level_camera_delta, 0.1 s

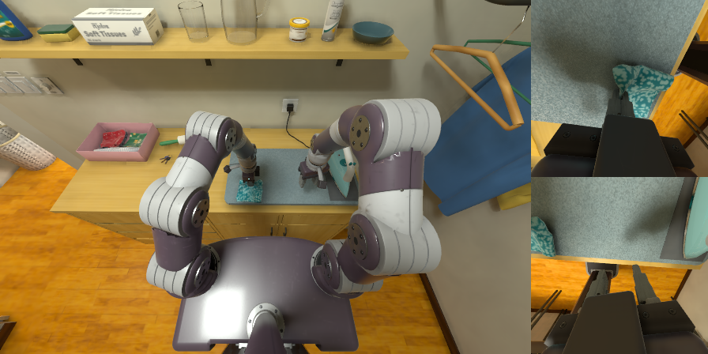R 173 619 370, 0 100 0, 97 0 26, 46. L -71 724 430, 0 100 -2, 0 -2 -100, 4. Base. Head 0 57. Camera 1674, 0 84 54, 100 0 0

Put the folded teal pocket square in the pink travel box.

R500500500 L500483495501500500496 B500500500
